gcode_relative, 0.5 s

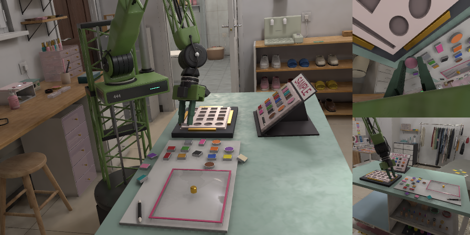R 795 4 51, 27 -35 -90, 89 44 10, 28. Base. Camera 1817 -479 495, -86 38 -34, 43 90 -10

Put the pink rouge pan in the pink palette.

G91 G1 X4.4 Y37.5 Z0.5 A7.8 B1.7 C-17.6 S0.0
